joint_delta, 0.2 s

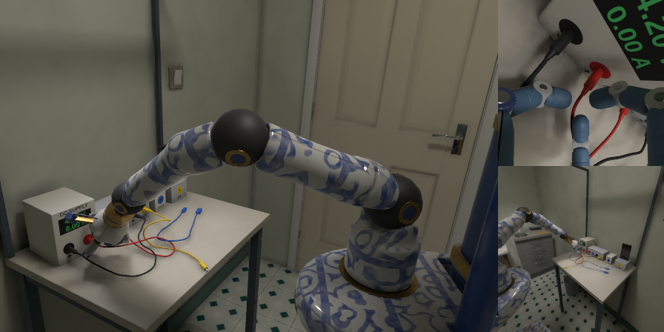R joints -23 62 -38 82 20 10 89, 745 -102 51, 56 -38 -73, -20 -92 33, 22, tips 0 -19 133, 16 9 132, -18 10 132. Torso joints 542. Base. Camera 288 668 564, 8 -94 -33, -99 -10 5

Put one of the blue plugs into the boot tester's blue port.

R483461484534455508541499t500500500i500500500m502500500 B500500500
